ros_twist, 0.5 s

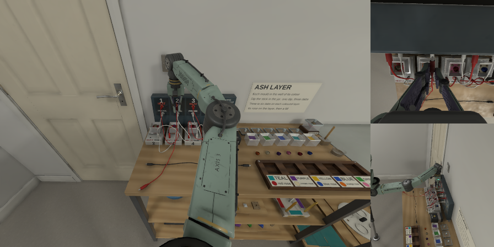R 884 60 977, 7 0 -100, 2 -100 0, 10. Base. Camera 244 2 1338, 81 1 -59, 2 -100 0

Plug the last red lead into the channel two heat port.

twist: {linear: {x: 0.006, y: 0.002, z: -0.002}, angular: {x: 0.00, y: 0.00, z: 0.00}}
gripper: {position: 0.000}
cmd_vel: {linear: {x: 0.000, y: 0.000}, angular: {z: 0.000}}
